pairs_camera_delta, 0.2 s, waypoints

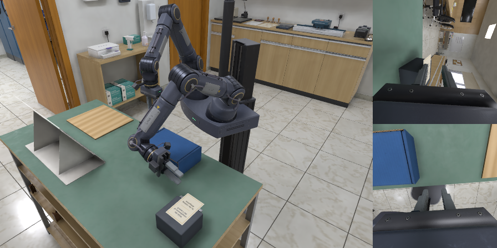R -170 -81 1259, 0 85 53, -77 -34 54, 30. L -29 197 911, 73 54 -41, 18 -74 -65, 32. Base. Camera 770, 0 -85 -53

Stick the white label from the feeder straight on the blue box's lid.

R: position x=-1 y=+0 z=+0 | L: position x=+5 y=+30 z=+4 rotation rx=-6.3 ry=+4.1 rz=-5.8 grip=-8 | base forward=+0 left=+0 turn_left=+0.0
